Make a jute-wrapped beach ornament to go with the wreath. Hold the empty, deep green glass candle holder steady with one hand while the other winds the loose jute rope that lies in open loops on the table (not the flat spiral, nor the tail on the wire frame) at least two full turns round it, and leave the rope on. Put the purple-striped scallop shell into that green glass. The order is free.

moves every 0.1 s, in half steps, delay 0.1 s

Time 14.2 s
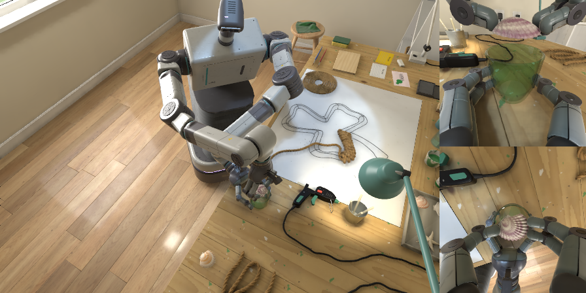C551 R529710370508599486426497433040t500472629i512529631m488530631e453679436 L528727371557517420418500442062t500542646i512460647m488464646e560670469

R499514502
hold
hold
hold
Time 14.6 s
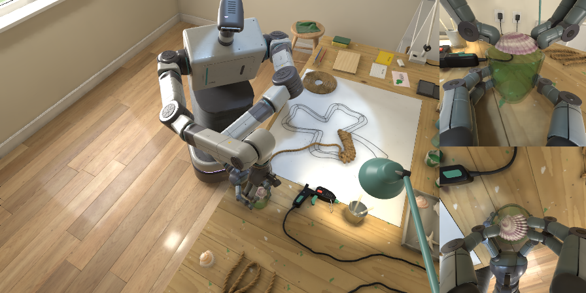C551 R528713370508599486426497433040t500472629i512529631m488530631e453680436 L528727371557517420418500442062t500542646i512460647m488464646e560670469

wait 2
Rt500502499m500498499
Rt500498501i500501501m500501501
Rt500495501i500504502m500503502
Rt500493501i500505502m500504502
R500498504t500494501
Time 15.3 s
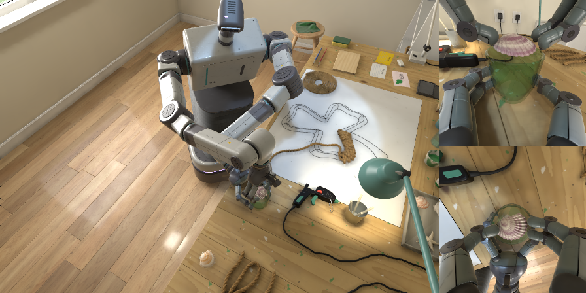C551 R528713370508599486426497433046t500468630i512532632m488532632e453680436 L528727371557517420418500442062t500542646i512460647m488464646e560670469

Rt500495501i500502501m500502501
hold
Rt500498501
hold
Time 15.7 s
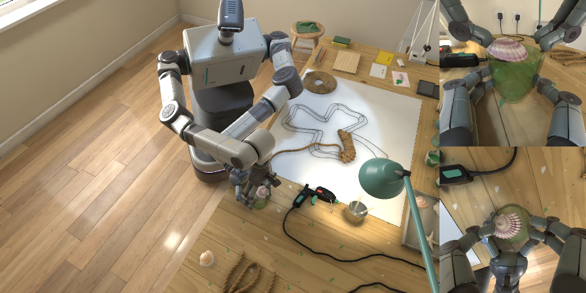C551 R528713370508599486426497433053t500463632i512534633m488534633e453680436 L528727371557517420418500442062t500542646i512460647m488464646e560670469

Rt500499501
Rt500500501
R499492502
R496484498t500501500
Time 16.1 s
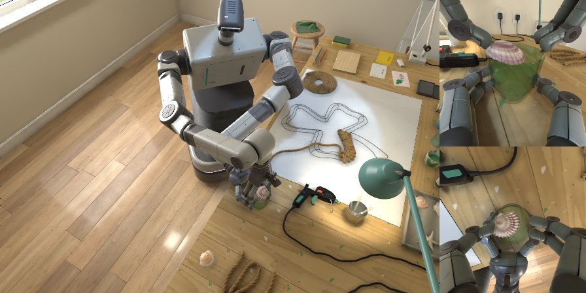C551 R528713370508599486426497433054t500463633i512534633m488534633e453680436 L528727371557517420418500442062t500542646i512460647m488464646e560670469

R495476496t500502500
R493470491t500502499
R489466484
R485462478
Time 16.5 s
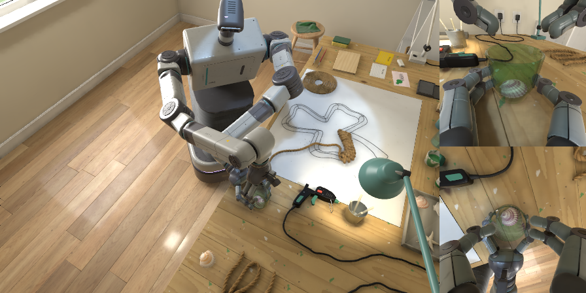C551 R527708367508599486426497433052t500465632i512534633m488534633e454676436 L528727371557517420418500442062t500542646i512460647m488464646e560670469

R484462476
R486468481
R492478488
R495488496
